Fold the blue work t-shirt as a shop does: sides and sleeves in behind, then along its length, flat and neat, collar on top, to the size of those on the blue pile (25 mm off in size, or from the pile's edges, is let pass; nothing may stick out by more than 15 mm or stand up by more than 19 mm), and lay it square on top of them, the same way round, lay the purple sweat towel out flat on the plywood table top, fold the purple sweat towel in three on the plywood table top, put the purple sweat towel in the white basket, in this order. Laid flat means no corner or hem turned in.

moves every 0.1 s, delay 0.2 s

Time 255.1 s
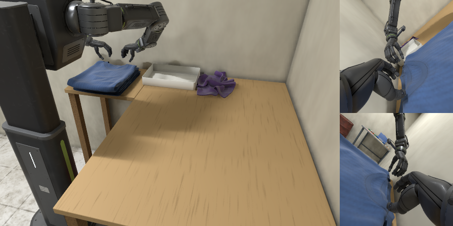C532 R438629598466592518418462543035t513515604i517563605m503564605r490564602l477565591e486556523 L405629606538593500407538500035t512485604i517437605m504437605r489436602l477435592e321553572

R502497497 L497498498i500499500m500499500l500499500
R505496496501501501500t500499500i500501500m500501500r500501500l500501500 L493497499500499499500t500501500r500499500
R507496495501502502500 L490496499500498498500l500499500
R509496494501503502500t500498500i500502500m500502500r500502500l500502500 L488495499500497497500t500502500i500498500m500498500r500498500l500498500
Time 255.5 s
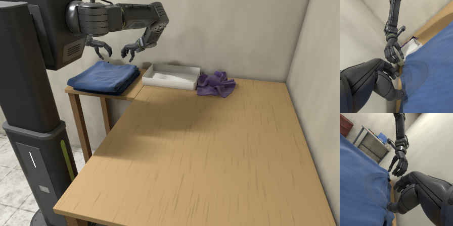C532 R438629599466592518418462543035t513515604i517563605m503564605r490564602l477565591e486556523 L405629606538593500407538500035t512485604i517437605m504437605r489436602l477435592e321553572

R510496493501503503500m500501500r500501500 L485495499501497497500
R511496492502503503500t500498500i500502500m500502500r500502500l500502500 L484495499501497497500t500502500i500498500r500498500l500498500
R512496491502504503500 L483496499501497497500
R513497491502504503500t500498500i500502500m500502500r500502500l500502500 L483497499500496496500t500502500i500498500m500498500r500498500l500498500
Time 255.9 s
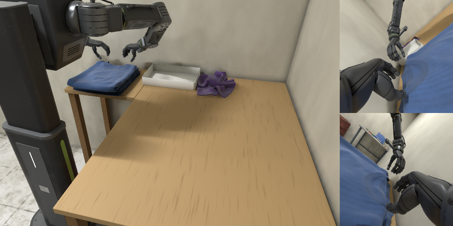C532 R441628597465592520420460545039t512514604i518565605m503565605r490565602l477567591e489556520 L402628607540592501408540497039t512486604i517435605m504435605r489435602l477433592e316553571

R513498490502505503500 L482498499500496496500
R511499490502504504500t500498500i500502500m500502500r500502500l500502500 L483499498500496496500t501502500i500498500m500498500r500498500l500498500
R510500491502504504500 L484500497500496496500
R510502491502504504500t500498500i500502500l500502500 L485501497501496496500t500502500i500498500m500499500l500499500
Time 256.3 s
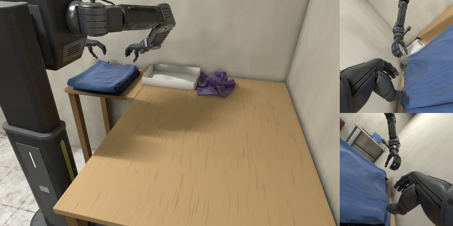C532 R445627595463590524424456548042t512512604i518567605m503567605r490567602l477569591e494556516 L396627607544590503410544494042t512488604i518433605m504433605r489433602l477431592e310554568

R509505491503504504500i500501500r500501500 L486504497501496495500t500501500i500499500
R508508491503503503500i500501500m500501500r500501500 L487507496501496495500t500501500i500499500m500499500r500499500l500499500
R507511492502503503500 L488511496501497496500t500501500
R506513493502503503500t500499500i500501500r500501500 L490513496500497496500i500499500m500499500l500499500
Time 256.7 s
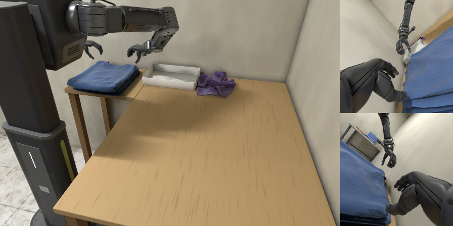C532 R448628592460587528428452550046t512510604i518568605m503568605r490569602l477571591e497559511 L391628606548588506413548490045t513490604i518432605m504432605r489432602l477430592e304557565

R505513494502503503500 L491514497500497497500t500501500
R504513494502502503500m500501500r500501500l500501500 L492514497500497497500t500501500i500499500m500499500r501499500l500499500
R503512494502502502500 L494512496501498497500
R502510495 L495510497501498498500r500499500
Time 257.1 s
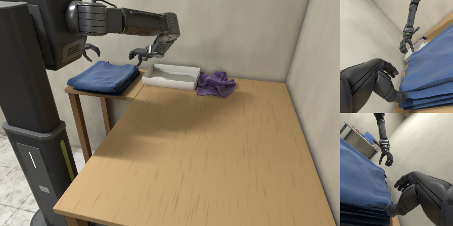C532 R450632590458585531432448551047t512510604i518569605m503569605r490570602l477571591e499564507 L388632606551585508416552487047t513490604i518431605m504431605r489431602l477429592e301562562

R501506497501501501500
hold
hold
L500500498
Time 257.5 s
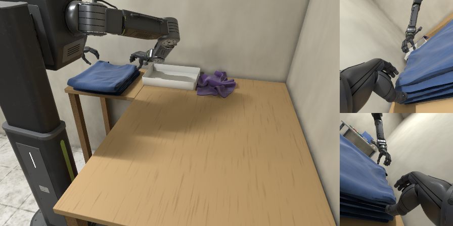C532 R451635589457584534434446551048t512509604i518569605m503570605r490570602l477572591e499568506 L386635605553584510417554485048t513491604i518431605m504431605r489430602l476428592e299566561

hold
hold
R500500499 L500499500
R500500500 L501500501500500499500
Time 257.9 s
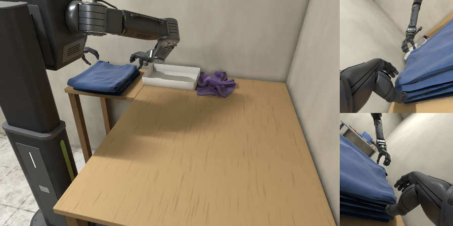C532 R451636589457584534434445551048t512509604i518569605m503570605r490570602l477572591e499568506 L386636605553584510417554485048t513491604i518431605m504431605r489430602l476428592e299566561

R500501502 L501501502
R501501503 L502502503
R501502504 L502502504
R501502504 L503502505
R500502505 L503502504
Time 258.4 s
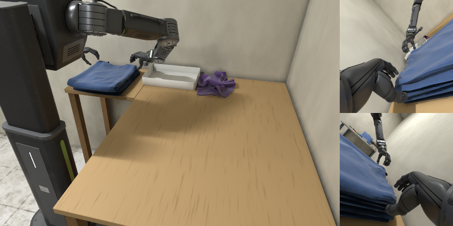C532 R451636590457584534434445551048t512509604i518569605m503570605r490570602l477572591e498568507 L386636606554584510418555485048t513491604i518430605m504431605r489430602l476428592e300567561

R500502505 L503502504
R499503505 L503502505
R499503505 L504501505
R499502505 L505501504
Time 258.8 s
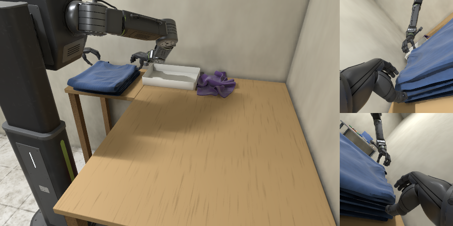C532 R451637592457584534434445551048t512509604i518569605m503570605r490570602l477572591e497569508 L387637607554584510418555485048t513491604i518430605m504431605r489430602l476428592e302568562

R498502504 L505501504
R497501504 L505502503
R495501503 L506501502
R495501503 L507501501
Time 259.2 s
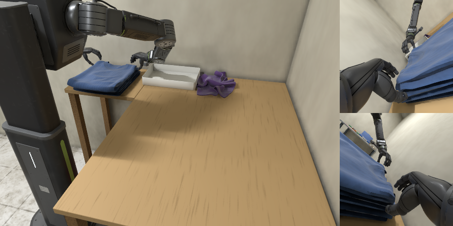C532 R451638594457584534434445551048t512509604i518569605m503570605r490570602l477572591e495570510 L389638609554584509418555485048t513491604i518430605m504431605r489430602l476428592e304568563

R494501502 L507500500
R494500502 L507500499
R493500501 L507500498
R493500501 L508501498
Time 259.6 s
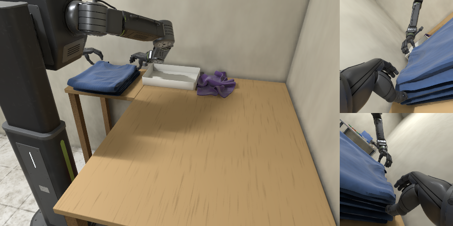C532 R449639595457584534434445551048t512509604i518569605m503570605r490570602l477572591e493571511 L391638610554584510418555485048t513491604i518430605m504431605r489430602l476428592e306569564

R493500501 L508501498
R493499500 L508500497
R493499500t501500500 L507500496
R493499500 L506500496
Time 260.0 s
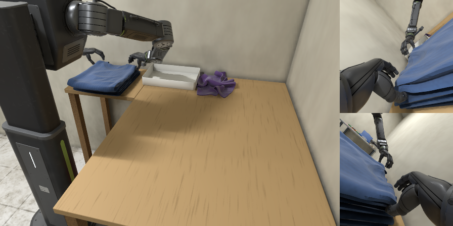C532 R447639596457584534434445552049t512508604i518569605m503570605r490570602l477572591e492571512 L393639610554584510418555485048t512491604i518430605m504431605r489430602l476428592e308570564

R493500501t503502501 L505500496
R493500500 L505500497
R500500499500500500500t504504501 L499499500
L498500501
